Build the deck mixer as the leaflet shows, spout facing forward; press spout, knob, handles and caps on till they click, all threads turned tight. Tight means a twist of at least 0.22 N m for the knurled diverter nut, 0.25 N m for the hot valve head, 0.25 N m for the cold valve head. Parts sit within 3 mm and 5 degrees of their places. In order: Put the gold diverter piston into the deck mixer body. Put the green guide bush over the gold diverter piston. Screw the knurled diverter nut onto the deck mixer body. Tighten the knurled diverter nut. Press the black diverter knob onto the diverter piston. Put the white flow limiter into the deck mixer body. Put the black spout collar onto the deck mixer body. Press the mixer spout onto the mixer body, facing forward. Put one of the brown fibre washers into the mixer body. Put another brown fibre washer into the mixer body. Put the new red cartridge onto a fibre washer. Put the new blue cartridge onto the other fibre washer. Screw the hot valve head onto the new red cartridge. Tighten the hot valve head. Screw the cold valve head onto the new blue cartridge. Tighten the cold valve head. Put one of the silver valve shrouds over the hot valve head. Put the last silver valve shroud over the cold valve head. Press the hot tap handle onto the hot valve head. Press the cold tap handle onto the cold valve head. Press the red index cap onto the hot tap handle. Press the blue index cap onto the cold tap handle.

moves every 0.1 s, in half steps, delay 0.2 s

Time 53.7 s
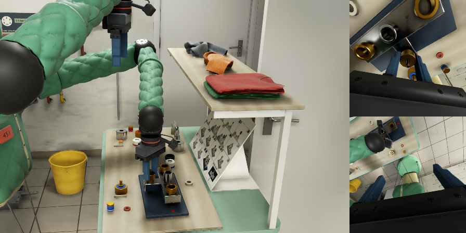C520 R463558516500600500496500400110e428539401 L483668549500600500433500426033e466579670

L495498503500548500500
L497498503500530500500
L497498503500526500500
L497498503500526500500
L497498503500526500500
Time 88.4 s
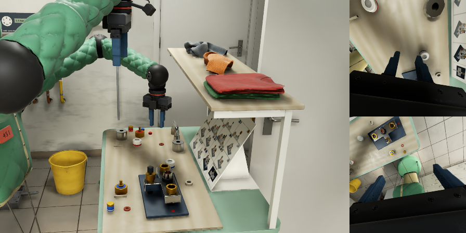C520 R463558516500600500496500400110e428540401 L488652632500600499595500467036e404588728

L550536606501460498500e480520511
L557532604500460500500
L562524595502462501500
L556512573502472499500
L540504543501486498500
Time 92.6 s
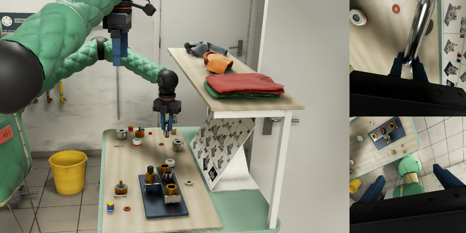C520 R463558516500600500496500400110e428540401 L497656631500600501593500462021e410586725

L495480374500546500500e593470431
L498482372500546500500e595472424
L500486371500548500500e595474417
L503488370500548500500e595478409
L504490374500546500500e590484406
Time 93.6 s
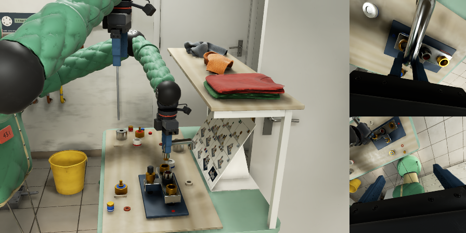C520 R463558516500600500496500400110e428540401 L497651565499600500530500405021e454572684

L503502461e526508462
L499498489498502499500
hold
hold
L499496502501500498500
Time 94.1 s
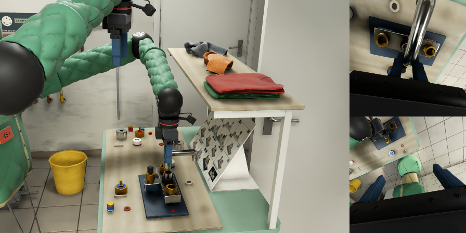C520 R463558516500600500496500400110e428540401 L498652551500600500517500401021e464572670

hold
L500500500
L499508502
L499512504
L499512502
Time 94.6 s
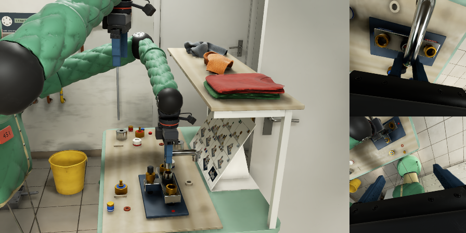C520 R463558516500600500496500400110e428540401 L499653551500600500517500401021e464572670

L498510501
L498512501
L498514499
L498516499
L498514499
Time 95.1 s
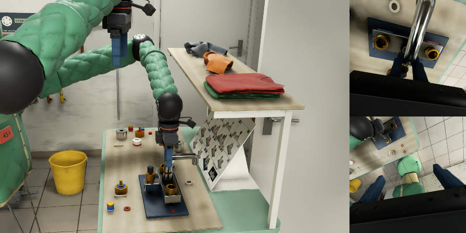C520 R463558516500600500496500400110e428540401 L499657552500600500517500401021e464574670

L498522499
L498526499
L498528499
hold
hold
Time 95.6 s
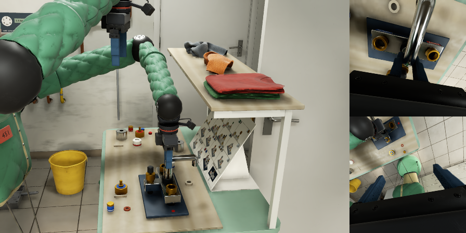C520 R463558516500600500496500400110e428540401 L499658552501600501517500401021e465575670

hold
L498512499e506510495
L498502499499500502510e503502497
L498498499
hold
hold
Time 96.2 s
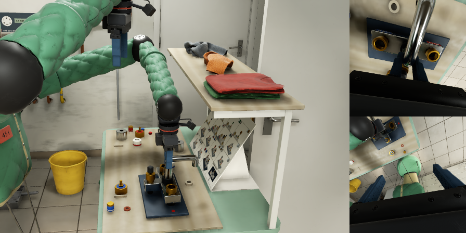C520 R463558516500600500496500400110e428540401 L499658552501600501517501401021e465575670

L494494500
L494478500
L496462501
L498448501
L494444498500500500506
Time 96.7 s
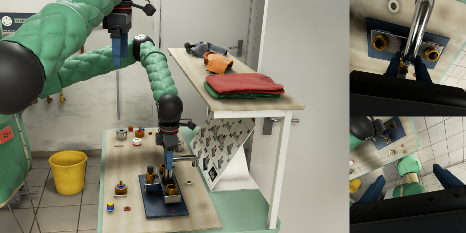C520 R463558516500600500496500400110e428540401 L499657551500600501517501401031e465574670

L471452479e503478484
L443468458e511480470
L425502445500502500500e521494458
L419536441e529510450
L423564444500502500500e535524446
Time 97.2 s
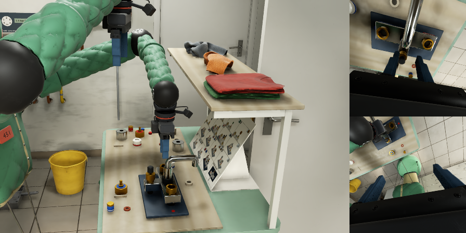C520 R463558516500600500496500400110e428540401 L493645547500600500517500401037e464568668

L431576451e537534446
L438584457500502500500e537542446
L442586462e536550450
L449588466498502499500e532554453
L458582473e527552458
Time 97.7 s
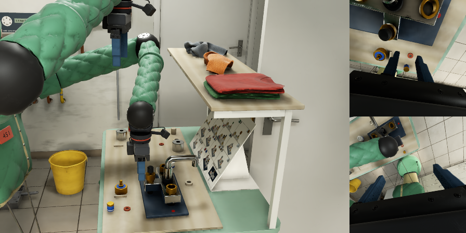C520 R463558515500600500496500400110e428540401 L475661533500600501515501401037e471572654

L472558481
L484536491
L492516498
hold
hold
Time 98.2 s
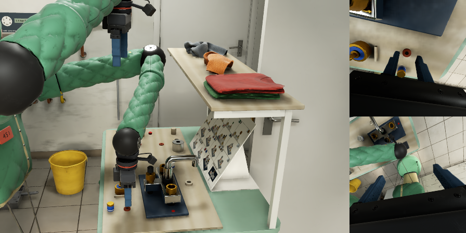C520 R463558515500600500496500400110e428540401 L466680527501600500514500401037e477581644

hold
hold
hold
L499498504
L498498506
hold
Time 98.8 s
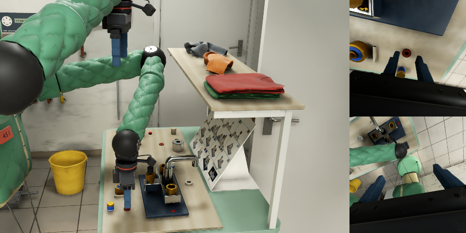C520 R463558515500600500496500400110e428540401 L465681527500600500514500401037e477582644

hold
hold
L498516501500502500500
L495532503
L497530503
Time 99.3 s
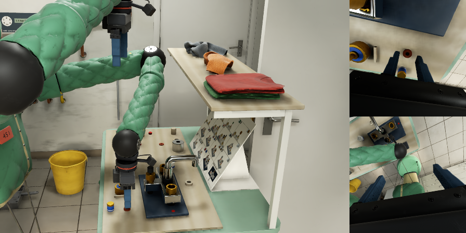C520 R463558516500600500496500400110e428540401 L465681527501600500514500401037e477582645

L499514504
hold
hold
L498496501500500500481
hold
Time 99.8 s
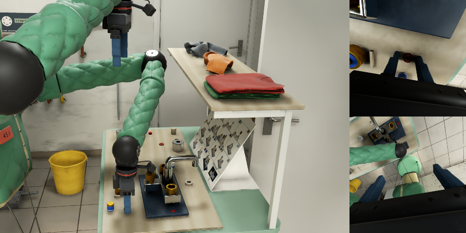C520 R463558516500600500496500400110e428540401 L465686528500600500513500401037e478586644

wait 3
L498498501
hold
hold
L498482501
L503466503e496486507
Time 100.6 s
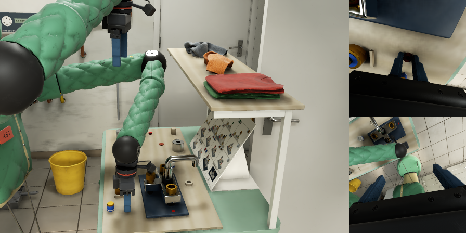C520 R463558516500600500496500400110e428540401 L465686528500600500513500401021e478586644

L531448507e491474518
L563436512e487472523
L587426515e485474529
L597428518e486480525
L606434521e490490520
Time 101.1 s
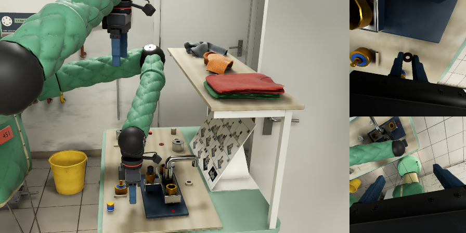C520 R463558515500600500496500400110e428540401 L472677529500600500513500401021e476580647

L605450518e495496509
L589474516
L559498513
L531504509
hold
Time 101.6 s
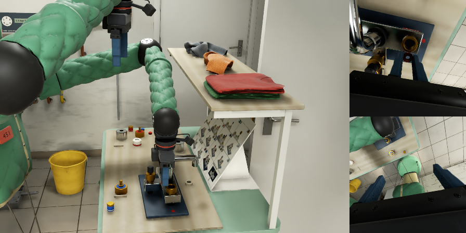C520 R463558516500600500496500400110e428540401 L498663532500600500513500401021e473576652

hold
hold
hold
L499498502
L499502502
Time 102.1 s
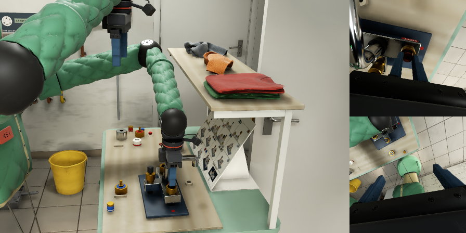C520 R463558516500600500496500400110e428540401 L502664533500600500513500401021e473577653

L498510501
L498512501
L498510501
L498506501
L498502501
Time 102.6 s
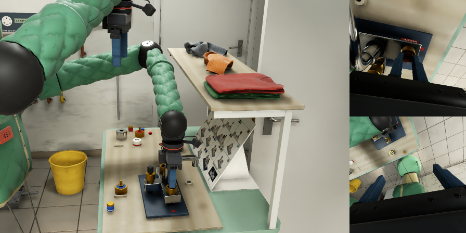C520 R463558516500600500496500400110e428540401 L502666533500600500513500401021e474578652

hold
hold
L498498501500500500511
hold
hold
hold
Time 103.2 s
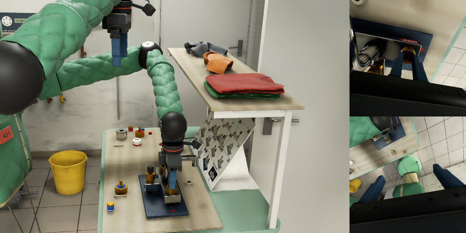C520 R463558516500600500496500400110e428540401 L502667533500600500513500401021e474579652

L499494502
L499484502
L482464505500500500505e496484501
L452440513
L432432534
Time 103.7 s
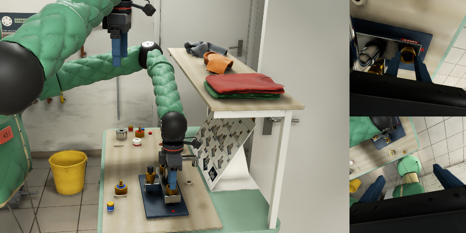C520 R463558516500600500496500400110e428540401 L502666533500600500513500401032e474578652

L421442564
L427464593e452488592
L440488612e444504605
L454506620e439518609
L463518625e432530611
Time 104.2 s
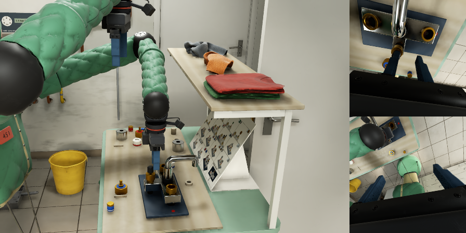C520 R463558516500600500496500400110e428540401 L485653548501600500513500401037e462570673

L471524627e426536612
L476530624e421538606
L482532624e417540597
L486536625e412546595
L491536622e410544586
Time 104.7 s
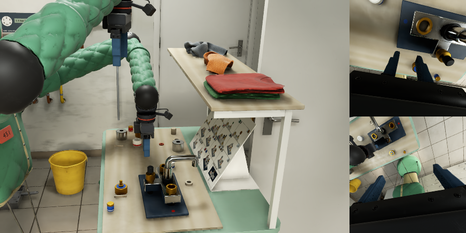C520 R463558516500600500496500400110e428540401 L478658577500600500513500401037e446576697

L498538622e411546576
L502538621e411546568
L506536621e412540560
L511536620
L518532618
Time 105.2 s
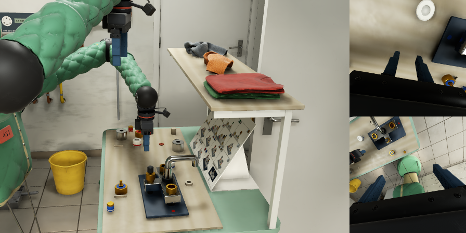C520 R463558516500600500496500400110e428540401 L477668610500600500513500401037e420588720

L523532621
L530528619e440526526
L535524615e453516519
L541516602e474510509
L538508578
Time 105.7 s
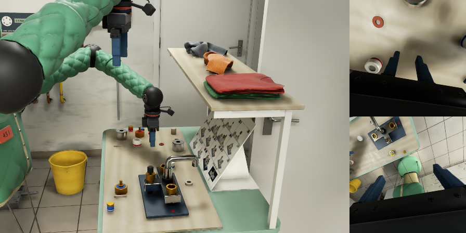C520 R463558516500600500496500400110e428540401 L482678642500600500513500401037e397598732

L527500550
L515496525
hold
hold
hold
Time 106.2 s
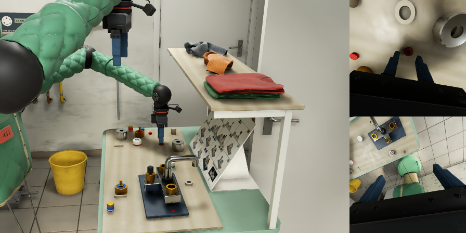C520 R463558516500600500496500400110e428540401 L491681661500600500513500401037e391600735

hold
hold
L497496495
L498496493
hold
hold
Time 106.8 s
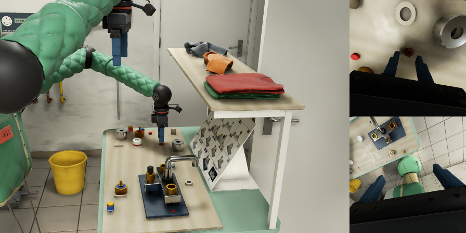C520 R463558516500600500496500400110e428540401 L491681661500600500513500401037e391600735

hold
L501516498
L501532498
L501528498
L501510498
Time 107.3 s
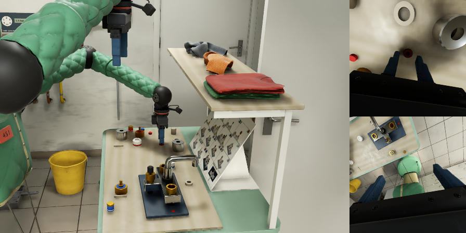C520 R463558516500600500496500400110e428540401 L491683660500600500513500401037e392600734

L499500498
hold
L496496499500498500482
hold
L499498498500500500500
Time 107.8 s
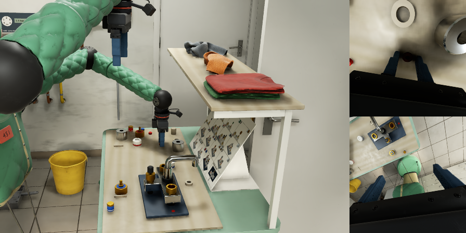C520 R463558516500600500496500400110e428540401 L491686660500600500513500401037e393601734

hold
hold
L498496499
L498496499500500500496
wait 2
L497482497
L498466491
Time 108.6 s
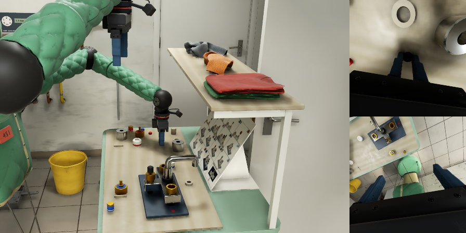C520 R463558516500600500496500400110e428540401 L491686660500600500514500401022e393601734

L500462458e532480489
L502468421e564474475
L504466393e580470467
L506464381e591472458
L505458376e593466454
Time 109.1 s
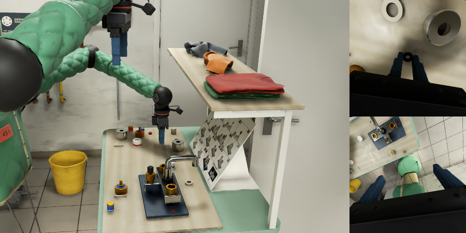C520 R463557516500600500496500400110e428540401 L492680652500600500514500401022e398597732

L504460380e592464450
L502462380e594470444
L504462378e595468438
L505464376e598470429
L504466378e593466425
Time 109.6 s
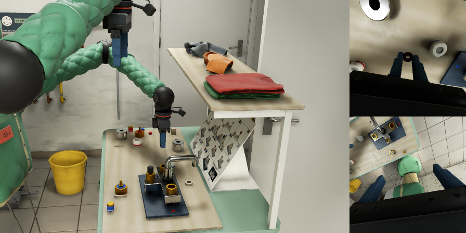C520 R463558516500600500496500400110e428540401 L493671622500600500514500401022e419589721

L504472378e593472417
L504476374e593476411
L503486376e590484407
L504492388e577488414
L501498417
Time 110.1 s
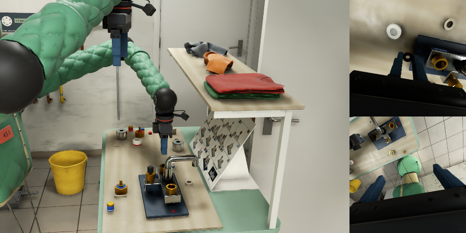C520 R463558516500600500496500400110e428540401 L495664589500600500514501401022e443580701

L501504448
L499502475
hold
hold
L498498501
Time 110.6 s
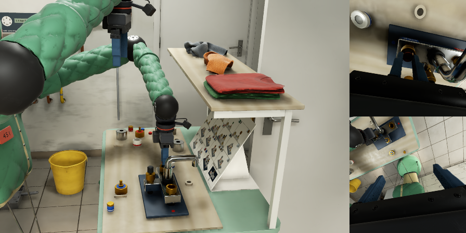C520 R463558516500600500496500400110e428540401 L496664570500600500514500401022e455578686

hold
hold
hold
L498498501
hold
hold
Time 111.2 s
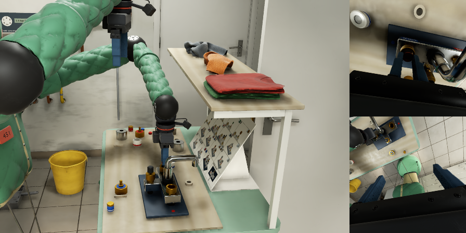C520 R463558516500600500496500400110e428540401 L496664570500600500514500401022e455578686

hold
L498506499
L498512499
L498512499
L498508499
hold
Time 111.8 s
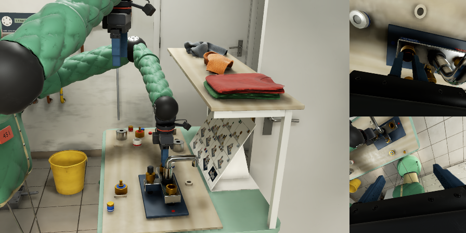C520 R463558516500600500496500400110e428540401 L495666570500600500514500401022e455579686

L496500501
hold
hold
L498498499500500500511
hold
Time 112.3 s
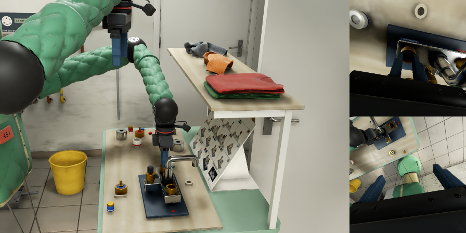C520 R463558516500600500496500400110e428540401 L495667570500600500514500401022e456580686

hold
hold
hold
L498488499
L496480507500500500505
L483480543e471494535
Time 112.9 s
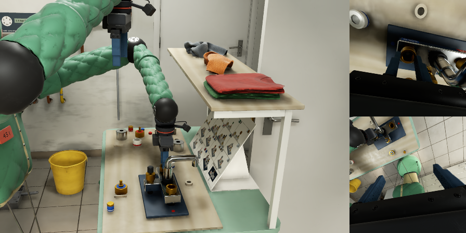C520 R463558516500600500496500400110e428540401 L495667570500600500514500401033e456580686

L469484585e442504570
L459490613e421516591
L456498622e409522596
L456502622e405526589
L456504622e394530590
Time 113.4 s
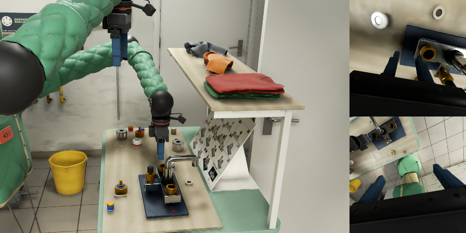C520 R463558516500600500496500400110e428540401 L490664585500600500514500401038e444580700

L457504619e393536581
L456504622e386542575
L456504621e384544568
L456506621e380544561
L456508621e378546552
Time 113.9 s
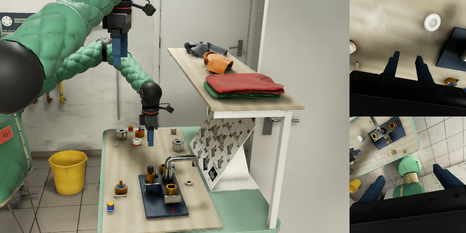C520 R463558516500600500496500400110e428540401 L479665618500600499514499401038e413588724

L456508621
L456508621
L457510619
L458512621
L456514621
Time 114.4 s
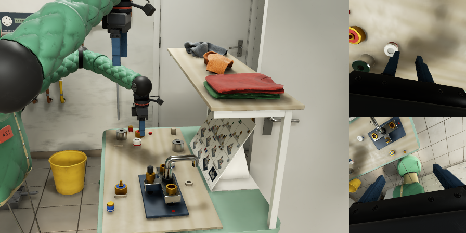C520 R463558516500600500496500400110e428540401 L468668650500600499513499401038e378602738

L455516618e391552503
L457518617
L460520613
L464520602e425530493
L472516573
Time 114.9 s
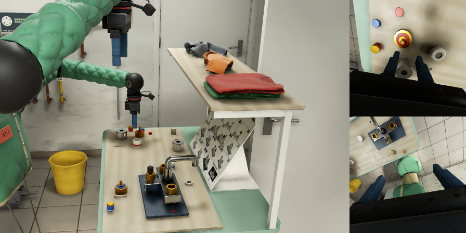C520 R463558516500600500496500400110e428541401 L457673682500600499514499401038e345617741

L484510541
L493502517
L497498503
hold
hold
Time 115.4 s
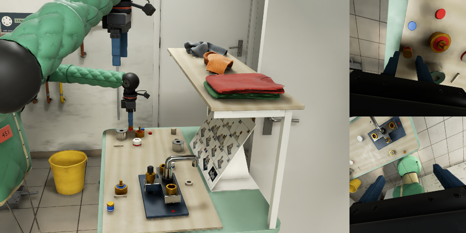C520 R463558516500600500496500400110e428541401 L452677699500600500514500401038e332622739

hold
hold
hold
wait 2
L499516498
L499534498
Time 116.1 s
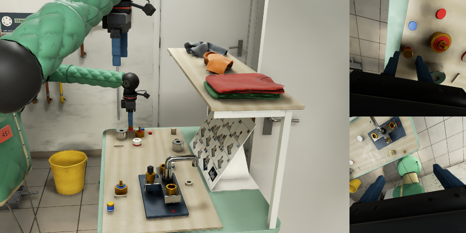C520 R463558516500600500496500400110e428540401 L452677699500600500514500401038e332622739

L499530498
L498512499501500498500
hold
hold
hold
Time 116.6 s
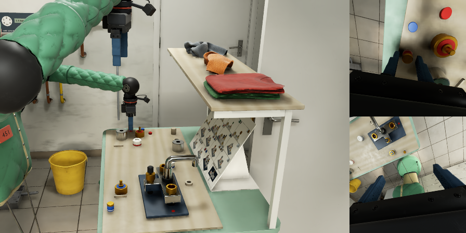C520 R463558516500600500496500400110e428540401 L452683699500600500514500401038e332621739

L499496498500500500482
hold
hold
hold
hold
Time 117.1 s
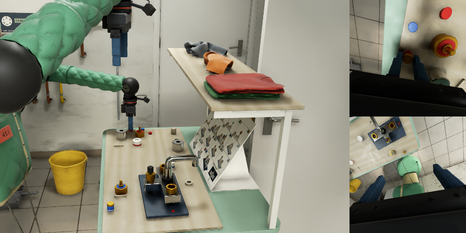C520 R463558516500600500496500400110e428540401 L452683699500600500514500401023e332621739

L498496499500500500496
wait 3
L499482498e510504501
L500464492
L507452462
L515446427
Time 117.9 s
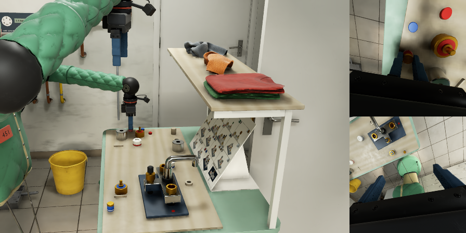C520 R463558516500600500496500400110e428540401 L452682699500600500514500401022e332621739

L524444399
L528446383
L528450377
L524454374
L524456369
